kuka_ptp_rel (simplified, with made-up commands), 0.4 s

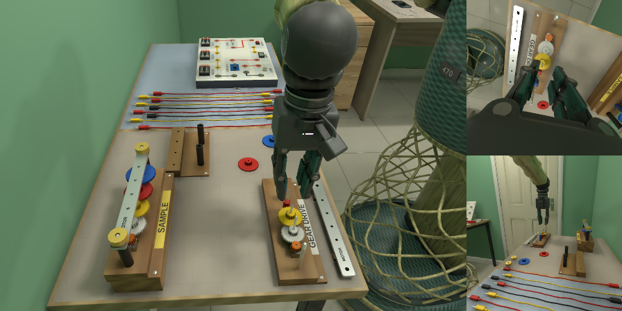R joints 110 4 74 93 -70 -76 1, 654 237 134, 0 0 -100, 99 -13 0, 27. Torso joints 551. Camera 817 577 499, -14 -75 -65, -98 18 1

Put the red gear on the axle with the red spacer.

PTP_REL {A1 0.39, A2 8.64, A3 -1.72, A4 6.31, A5 -1.79, A6 0.81, A7 -2.51}
